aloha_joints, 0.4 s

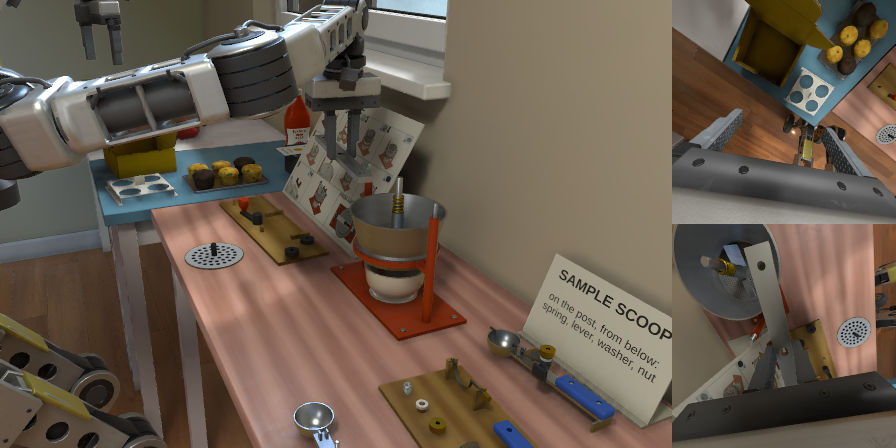R joints 109 44 -98 78 -77 97 -35, 515 -268 216, 1 2 -100, -93 36 0, 24. L joints -13 119 27 93 119 -99 24, 380 420 299, 0 0 -100, 16 -99 0, 110. Torso joints 294. Base. Camera -92 -1003 494, 58 71 -39, 78 -63 1
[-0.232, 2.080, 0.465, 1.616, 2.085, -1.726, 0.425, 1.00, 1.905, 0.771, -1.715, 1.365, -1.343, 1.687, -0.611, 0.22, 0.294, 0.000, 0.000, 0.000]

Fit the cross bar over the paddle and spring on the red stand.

[-0.233, 2.077, 0.463, 1.620, 2.082, -1.722, 0.426, 1.00, 2.000, 0.879, -1.727, 1.238, -1.359, 1.822, -0.912, 0.00, 0.296, 0.000, 0.000, 0.000]
